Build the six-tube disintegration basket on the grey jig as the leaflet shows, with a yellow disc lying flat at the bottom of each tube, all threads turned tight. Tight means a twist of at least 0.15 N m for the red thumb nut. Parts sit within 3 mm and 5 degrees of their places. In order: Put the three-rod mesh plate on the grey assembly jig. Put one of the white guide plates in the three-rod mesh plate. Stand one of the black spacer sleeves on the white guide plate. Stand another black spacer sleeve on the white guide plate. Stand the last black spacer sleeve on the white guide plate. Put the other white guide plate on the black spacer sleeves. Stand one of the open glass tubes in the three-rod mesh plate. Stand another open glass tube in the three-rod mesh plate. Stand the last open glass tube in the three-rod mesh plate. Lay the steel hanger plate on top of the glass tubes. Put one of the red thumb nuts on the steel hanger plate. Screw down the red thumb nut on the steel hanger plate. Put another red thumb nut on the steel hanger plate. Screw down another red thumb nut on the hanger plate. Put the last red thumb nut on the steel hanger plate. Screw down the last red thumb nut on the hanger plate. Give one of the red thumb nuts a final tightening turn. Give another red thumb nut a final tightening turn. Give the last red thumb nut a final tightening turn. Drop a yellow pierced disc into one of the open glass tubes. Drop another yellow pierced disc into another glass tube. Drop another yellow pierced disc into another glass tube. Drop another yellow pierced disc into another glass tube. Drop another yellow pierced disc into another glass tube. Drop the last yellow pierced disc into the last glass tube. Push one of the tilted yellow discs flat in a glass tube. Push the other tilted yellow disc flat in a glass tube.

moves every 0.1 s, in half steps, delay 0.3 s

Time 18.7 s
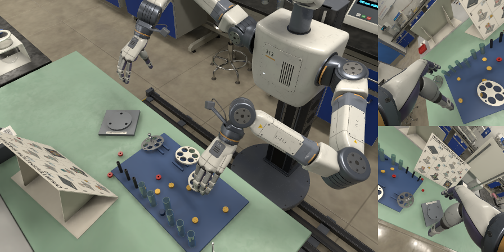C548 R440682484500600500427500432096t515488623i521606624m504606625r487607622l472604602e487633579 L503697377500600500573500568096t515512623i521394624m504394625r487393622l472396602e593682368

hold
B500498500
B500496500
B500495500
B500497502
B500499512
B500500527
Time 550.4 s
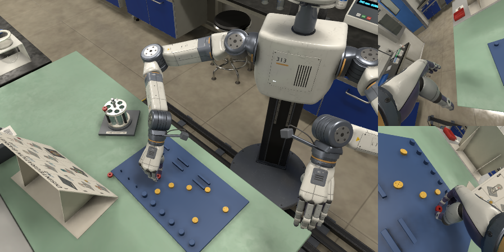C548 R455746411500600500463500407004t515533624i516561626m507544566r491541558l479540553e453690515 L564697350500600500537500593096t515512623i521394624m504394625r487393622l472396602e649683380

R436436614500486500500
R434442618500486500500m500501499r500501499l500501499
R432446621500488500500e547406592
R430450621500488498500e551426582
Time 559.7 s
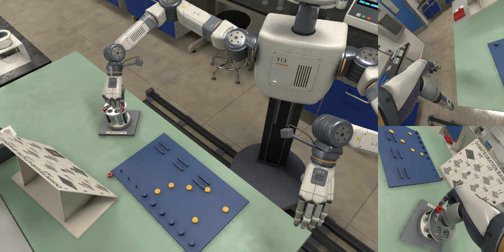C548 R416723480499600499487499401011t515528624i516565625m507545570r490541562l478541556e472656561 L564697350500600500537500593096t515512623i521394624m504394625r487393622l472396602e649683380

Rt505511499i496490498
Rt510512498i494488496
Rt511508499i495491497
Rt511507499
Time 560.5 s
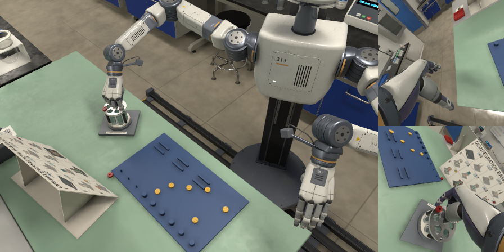C548 R416723480499600499487499401000t505535625i525557626m507545570r490541562l478541556e472656561 L564697350500600500537500593096t515512623i521394624m504394625r487393622l472396602e649683380

Rt510512496i496489496
hold
Rt507514496
Rt502500499i498501499
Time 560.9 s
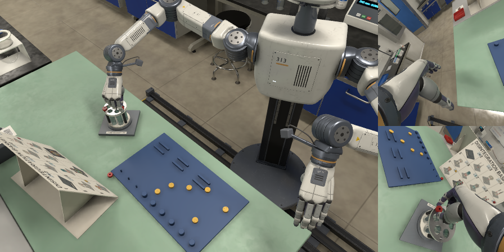C548 R415723480499600499487499401004t511533625i520560626m507545570r490541562l478541556e472656561 L564697350500600500537500593096t515512623i521394624m504394625r487393622l472396602e649683380

Rt501497499i498504499
Rt501496499i499505499
Rt498497500i502503500
Rt492500500i507500500
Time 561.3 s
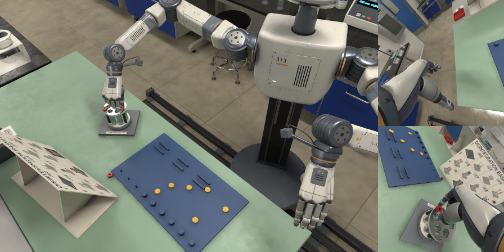C548 R415723480499600499487499401007t515531625i516562626m507545570r490541562l478541556e472656561 L564697350500600500537500593096t515512623i521394624m504394625r487393622l472396602e649683380

Rt487504500i511496500
Rt487507500i511494500
Rt494507500i506493500
Rt503509500i499491499
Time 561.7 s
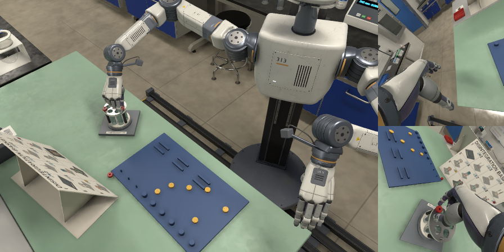C548 R415723480499600499487499401011t510529624i520564625m507545570r490541562l478541556e472656561 L564697350500600500537500593096t515512623i521394624m504394625r487393622l472396602e649683380

Rt509512498i494488497
Rt510511498i494489496
Rt511507499i496492497
Ri496492497
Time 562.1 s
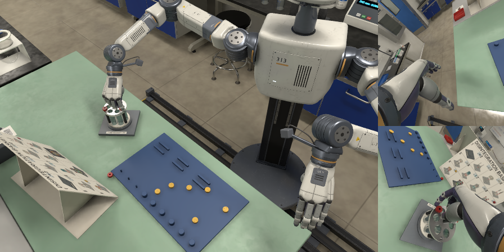C548 R415723480499600499487499401000t503537624i527556625m507545570r490541562l478541556e472656561 L564697350500600500537500593096t515512623i521394624m504394625r487393622l472396602e649683380

Rt511507498
Rt511509497i495491496
Rt511510496
Rt511511496i495490496
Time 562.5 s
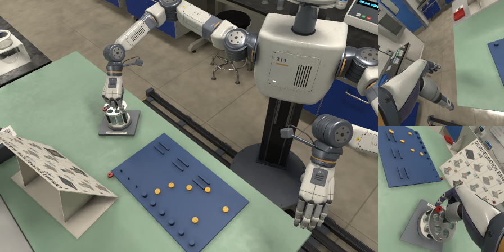C548 R415723480499600499487499401000t506535625i524557626m507545570r490541562l478541556e472656561 L564697350500600500537500593096t515512623i521394624m504394625r487393622l472396602e649683380

Rt510512496
Rt509513496
Ri500488496
Rt503498500i498503500
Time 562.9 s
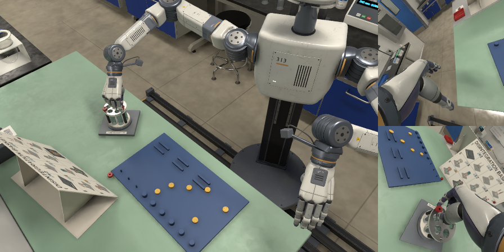C548 R415723480499600499487499401004t511533624i518560626m507545570r490541562l478541556e472656561 L564697350500600500537500593096t515512623i521394624m504394625r487393622l472396602e649683380

Rt503496500i499505500
Rt501496499
Rt494498499i505502499
Rt488502500i510498500
